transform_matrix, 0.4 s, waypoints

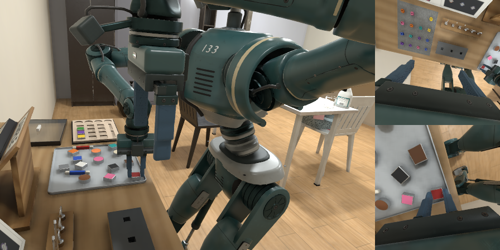R 271 -46 25, -1 0 -100, -99 13 1, 27. L 333 316 309, 0 0 -100, 0 -100 0, 110. Base. Camera 428 661 455, -38 -86 -34, -92 37 9
right matrix: -0.130 -0.991 -0.006 0.271 -0.991 0.130 -0.001 -0.046 0.002 0.006 -1.000 0.025; gripper: 0.027
left matrix: 1.000 0.001 0.000 0.333 0.001 -1.000 0.000 0.316 0.000 0.000 -1.000 0.309; gripper: 0.110
base: 0.000 0.000 0.000

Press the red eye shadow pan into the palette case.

right matrix: -0.117 -0.993 -0.010 0.282 -0.993 0.117 0.005 -0.080 -0.003 0.011 -1.000 0.058; gripper: 0.018
